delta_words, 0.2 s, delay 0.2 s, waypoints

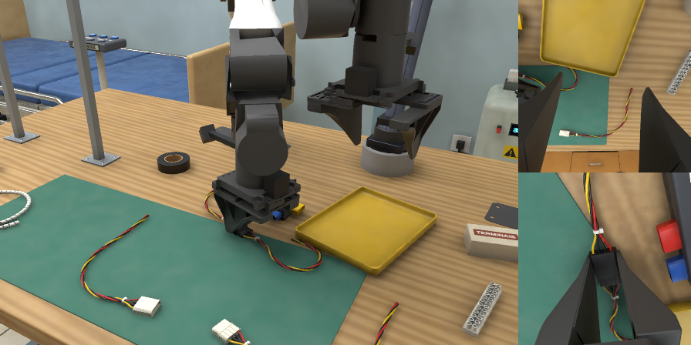R -35 382 591, -2 100 -1, 73 2 68, 23. L 164 236 556, 2 100 -3, 78 -3 -63, 75. Camera 393, 0 45 89, 100 0 0

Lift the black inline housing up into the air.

R close 10 L close 24
